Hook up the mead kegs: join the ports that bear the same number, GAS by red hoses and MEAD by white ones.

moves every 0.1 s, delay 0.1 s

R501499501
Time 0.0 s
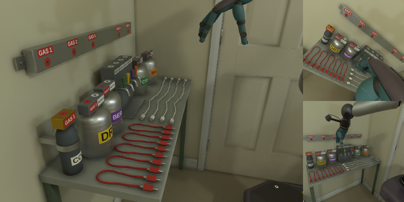C524 R550525417500600500407500537096t515488623i521606624m504606625r487607622l472604602e654452449

Rm500498500
Ri498500500m500481499r500489501l500498501
Ri496500500m500456485r500458494l502476507
Ri495500500m502446462r502437467l506446496
Rm502460457r503451448l507440468
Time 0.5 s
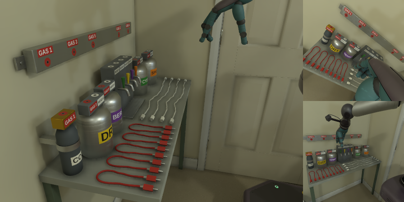C524 R550525418500600500407500537085t515488623i518605624m504571616r487575620l473588608e654452449

Ri498500500m502484470l505463455
Rl501490466
Rm500499494l500500486
Rm500500496r500500498l500502495
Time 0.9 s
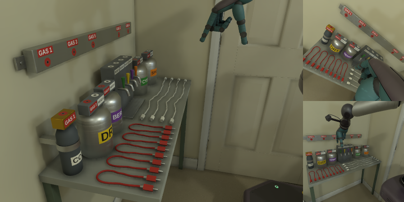C524 R550525418500600500407500537072t515488623i515605624m506544578r490540571l478538564e654452449

Rm500500497r500501496l500501497 B502502501
B508507502
R501500500r500500498 B517514504
Rr500500499 B527522505
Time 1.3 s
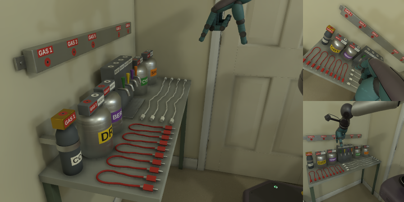C524 R548525416500600500407500537072t515488623i515606624m506544575r490540567l478539560e652452448

B535528507
B541534509
B546538511
B550541511
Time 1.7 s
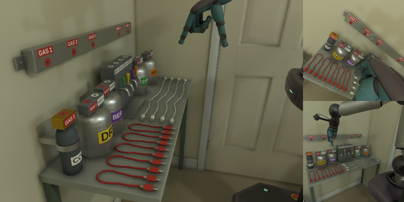C524 R530525407500600500406500535072t515488623i515606624m506544575r490540566l478539560e636452442

B552543512
B553544512
B553544512
B551543511
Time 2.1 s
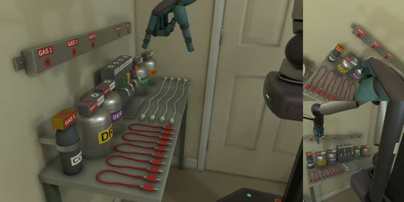C524 R504525393500600500405500532072t515488623i515606624m506544575r490540566l478539560e609452432

B548540511
B543535510
B537530509
B529524507
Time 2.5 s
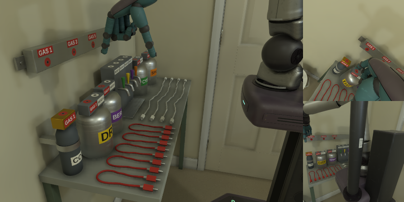C524 R482526379500600500404500529072t515488623i515606624m506544575r490540566l478539560e585452421

B521518505
B513510503
hold
hold
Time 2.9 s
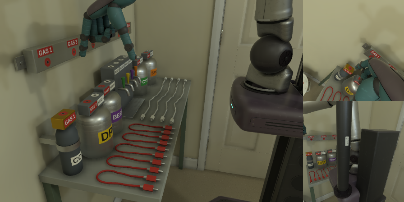C524 R473525374500600500404500527072t515488623i515606624m506544575r490540566l478539560e574452416

hold
hold
hold
hold
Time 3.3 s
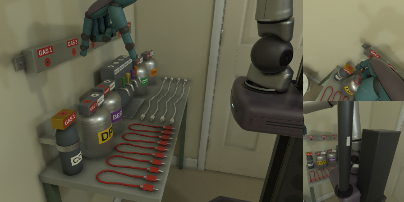C524 R474525374500600500404500527072t515488623i515606624m506544575r490540566l478539560e574452416

hold
R505505502499495499500t500502501i500498501
R509512503497489498500t500512501i500489501
R514520505496482497500t500512501i500488501
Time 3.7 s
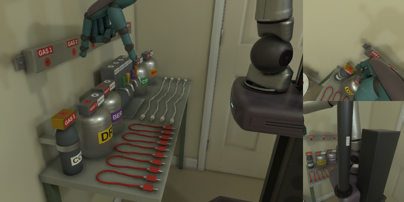C524 R474526374501600500403501525070t515489623i515604624m506544575r490540566l478539560e573452416

R517524506495478497500t500513501i500488498
R519527506494476496500i500488488
R520528506493474496500t500503497i501486483
R520529506493474496500t500506492i501489486
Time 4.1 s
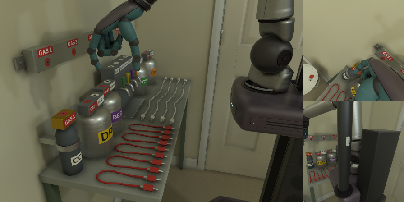C524 R479534375505600495400506503045t515504625i516583618m506544575r490540566l478539560e577451419

R518531506493474496500t500510485i501490494
R516537506493474497500t501510485i501491499
R513543506493474497500t501510489i501495499
R510551506493474498500t501510495i500497499
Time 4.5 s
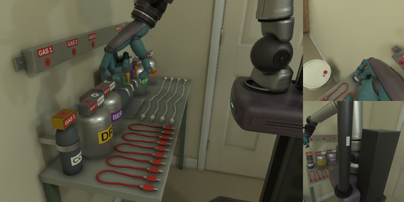C524 R485544376512599490404509474027t516515609i517570608m506544575r490540566l478539560e578451422

R508557505492474498500t500505500i500499500
R507562505492474498500t500504499i501492498m500500498r500500498l501500498
R506564505492474499500t500499500i500499501m500500499r500500499l501500500
R506564504492474499500t500502499i500499500
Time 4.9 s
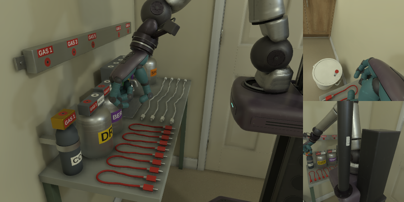C524 R487562377518597487415509448016t517523607i518565607m506544573r490540565l479539559e565454428

R506564502493473499500t500502500i499503501m500500501r500500501
R506563500494473499500
R506563498494473500500i500502500
R506563497495473500500
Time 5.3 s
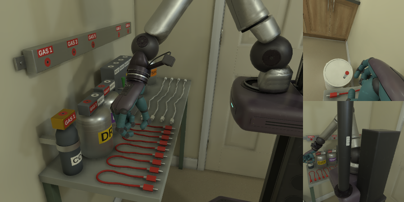C524 R489582378524596486433506426016t517525606i517568608m506544574r490540566l479539560e544466443

R506563496496473500500
R505562496496473499500
R506560496497474499500
R505551497497478499500
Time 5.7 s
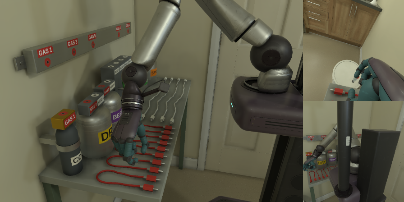C524 R490601376528595489457502410016t517525606i517569608m506544574r490540566l479539560e527485452

R504540498498484500500
R503524499499490500500
hold
hold
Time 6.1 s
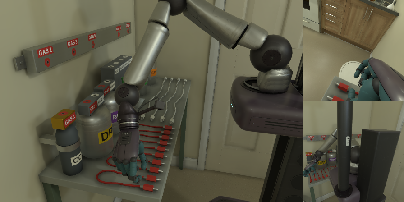C524 R491614376530595492473500404016t517525606i517569608m506544574r490540566l479539560e518499452

R501501501
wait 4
R502498501
hold
hold
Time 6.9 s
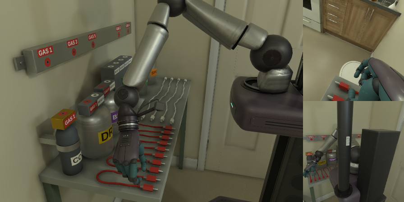C524 R491614376530595492474500403016t517525606i517569608m506544574r490540566l479539560e517500452

hold
hold
R503505501
R506511500499500501500
R509519500
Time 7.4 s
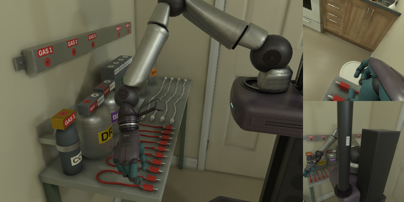C524 R492615376530595492474500403016t517525606i517569608m506544574r490540566l479539560e517500452

R510522499
R508521498
R506517495500501500500
R502513493500502500500
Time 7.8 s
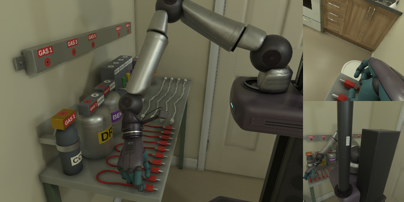C524 R494621375530595492474500403016t517525606i517569607m506544574r490540566l479539560e515505454

R500510491500504500500
R499509492500505501500
R499510493500505501500
R500511494500505500500
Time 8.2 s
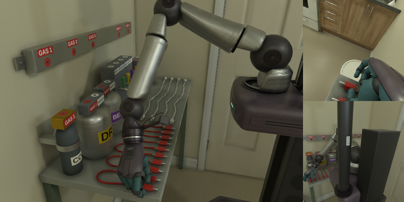C524 R494624373529595491470500405016t518525606i517569608m506544574r490540566l479539560e514507452

R501511496t499501500
R502511497498502500500
R503510499t498502499
Rt497502499
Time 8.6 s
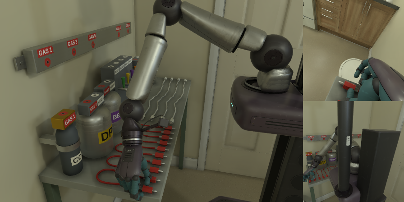C524 R493624371530595492467502406016t519525606i517569608m506544574r490540566l479539560e513507449

hold
Rt499499500
Rt499499501
Rt500503501i500495500
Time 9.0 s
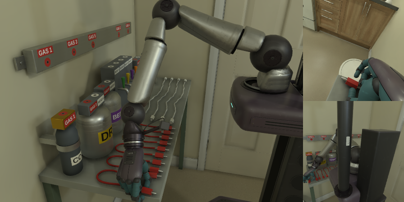C524 R493627371529595490467500406014t517527605i517569608m506544574r490540566l479539560e512510452

Rt501503501
Rt501503501i501495500
Rt501503500i501495500
Ri500495500
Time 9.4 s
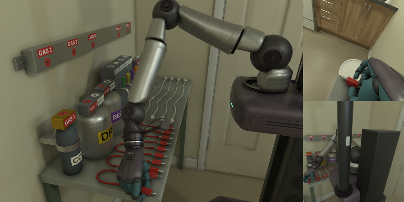C524 R493626371529595489467500406009t518529606i518564608m506544574r490540566l479539560e513510452

Rt500502500i500495500
Rt499500500i500499499l500500499
Rt500504498i501495497m500500498r500500498l500500498
Rt501508496i502492495m500500497r500500497l500500497
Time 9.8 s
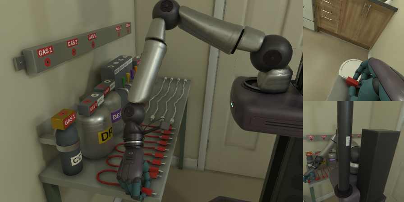C524 R493627371529595489467499406007t518530606i518561608m506544574r490540566l479539560e513511452

Rt501509496i502491495m500500497r500500497
Rt500506498i501493498m500500497r500500497l501500497
Rt500503499i500496500m500500497r500500497
Rm500500497r500500497l501501498
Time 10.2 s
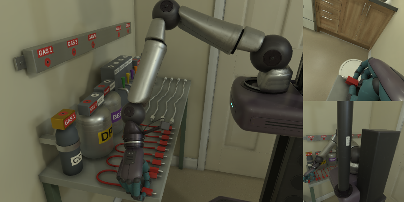C524 R493627371529595489467499406004t518532606i519559607m506544570r490540562l479539556e513511452

Rt500504498m500500497r500500497l500500498
Ri501493497m500500497l500500498
Rt500503498i501495498m500500497r500501497l500500498
Rm500500497l500501498
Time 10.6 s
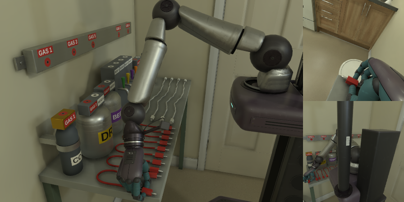C524 R493626371529595489467499406004t518533606i518560608m506544566r491540559l479540553e513510452

R501495500m500501498
R501489500m500501498r499501499l500501499
R501479500
R501471501
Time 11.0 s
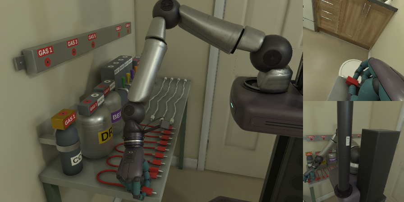C524 R493625371529595489467499406005t518533606i518560608m506545563r490541557l479541552e513510452

R501471501r500502499l500501499
R501475501
R501483500
hold
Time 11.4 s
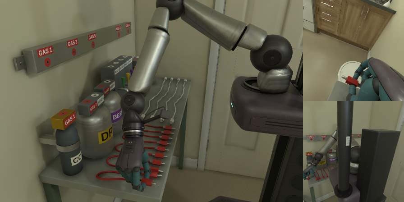C524 R493617371529595489467499406005t518533606i518560608m506545563r490543556l478542551e516503452

hold
hold
hold
R502492502502503505500t500504497i501494497
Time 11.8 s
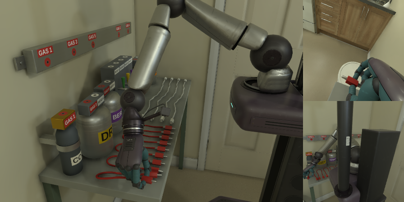C524 R493615371529595489467499406005t518533606i518560608m506545563r490543556l478542551e516501452

R502485503505505510500t500508496i501491496m500500501r500500501l500500501
R503476504507509515500t500509495i501490495
R503471504509511518500t501510495i502489495
R503467504510512520500r500500499
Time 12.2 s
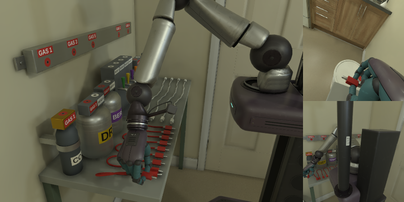C524 R493611372519598493461501408004t517533606i518559607m506545563r490543557l478542551e519495451

R503466505510512521500t501511494i502489495m500500499l501500499
R503465505510512522500t502514493i503487494
R503466505510512522500t502516491i503485492
R503466504511512522500t502518489i500483490
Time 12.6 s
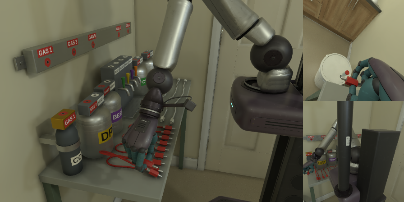C524 R493601373497600503450501414003t517533606i524558607m506545563r490543556l478542551e528479445

R503466504511513522500t504520487i498483489e541458452
R503465504511513522500t505522486i502480487
R503465506511513522500
R500464508512513520500
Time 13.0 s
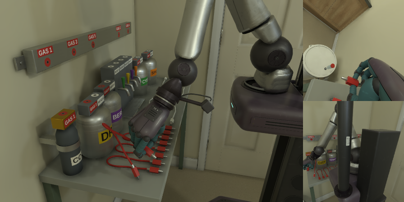C524 R493591375476596516438498421002t517534606i519558607m506545562r490543556l478542551e540466430

R496463511513513519500i504480488
R489461514515514517500
R485459517517514515500
R481458519518515514500t503518489i503483491
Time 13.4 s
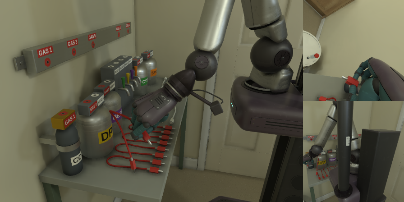C524 R490579379461586534429495430003t518534606i518558607m506545562r490543556l478542551e553458418

R481458520518516513500t503517489i503484491
R480459521518516513500t503519487i504482489
R479460522519516512500t503521486i504480487
R474465526519517511500
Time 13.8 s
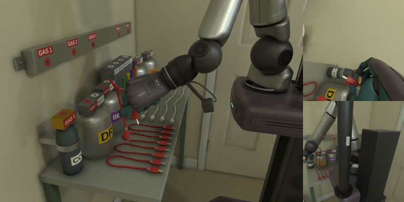C524 R484566386458572556419497442003t518534606i518558608m506545562r490543556l478542551e561455413

R468471531519517509500
R459479537518518508500
R452485543518519506500
R447489547518520506500
